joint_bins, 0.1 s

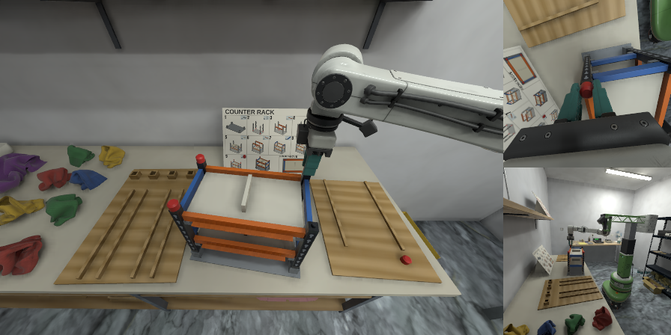R joints 41 91 -84 108 93 -95 -14, 858 46 284, 1 -1 -100, -99 16 -1, 23. Torso joints 484. Base. Head 0 43. Camera 525 195 591, 73 0 -68, 0 -100 0

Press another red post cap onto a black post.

128 128 128 128 128 128 128 0 128 128 128 128 128 128
